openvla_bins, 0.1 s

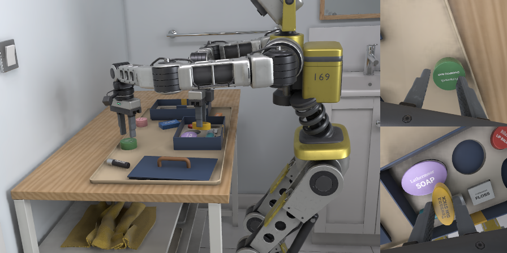R 38 -16 1514, 4 95 31, 33 -31 89, 29. L -212 20 1494, 5 95 30, -72 -17 67, 41. Base. Camera 534, -5 -95 -31

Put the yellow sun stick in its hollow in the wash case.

134 125 149 128 120 125 58 127 127 131 128 128 128 95 128 128 128
